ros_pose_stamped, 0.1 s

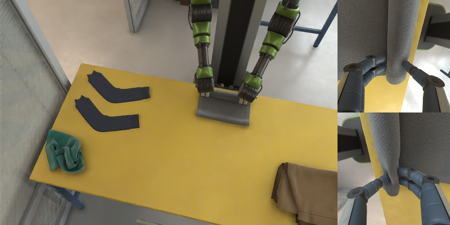R 386 -100 834, -13 0 -99, 99 0 -13, 14, tips 0 -16 143, 12 15 145, -12 16 145. L 386 98 833, -13 0 -99, -99 0 13, 33, tips 0 26 145, 12 -24 147, -12 -24 147. Base. Camera 1325 -36 2328, -45 -14 -88, -23 97 -3
right_pose: {position: {x: 0.3855, y: -0.1003, z: 0.8342}, orientation: {x: -0.706, y: -0.705, z: 0.047, w: 0.047}}
right_gripper: {position: 0.0143}
right_thumb: {thumb_x: 0.0000, thumb_y: -0.0157, thumb_z: 0.1431}
right_index: {index_x: 0.0115, index_y: 0.0155, index_z: 0.1449}
right_middle: {middle_x: -0.0115, middle_y: 0.0160, middle_z: 0.1447}
left_pose: {position: {x: 0.3861, y: 0.0979, z: 0.8329}, orientation: {x: 0.704, y: -0.707, z: -0.049, w: 0.046}}
left_gripper: {position: 0.0330}
left_thumb: {thumb_x: 0.0000, thumb_y: 0.0258, thumb_z: 0.1454}
left_index: {index_x: 0.0115, index_y: -0.0243, index_z: 0.1466}
left_middle: {middle_x: -0.0115, middle_y: -0.0243, middle_z: 0.1465}
base: {forward: 0.0000, left: 0.0000, turn_left: 0.000}

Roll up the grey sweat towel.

right_pose: {position: {x: 0.3880, y: -0.1004, z: 0.8345}, orientation: {x: -0.706, y: -0.705, z: 0.046, w: 0.045}}
right_gripper: {position: 0.0168}
right_thumb: {thumb_x: 0.0000, thumb_y: -0.0176, thumb_z: 0.1442}
right_index: {index_x: 0.0115, index_y: 0.0159, index_z: 0.1453}
right_middle: {middle_x: -0.0115, middle_y: 0.0170, middle_z: 0.1458}
left_pose: {position: {x: 0.3889, y: 0.0983, z: 0.8333}, orientation: {x: 0.704, y: -0.707, z: -0.044, w: 0.044}}
left_gripper: {position: 0.0328}
left_thumb: {thumb_x: 0.0000, thumb_y: 0.0264, thumb_z: 0.1454}
left_index: {index_x: 0.0115, index_y: -0.0247, index_z: 0.1464}
left_middle: {middle_x: -0.0115, middle_y: -0.0246, middle_z: 0.1466}
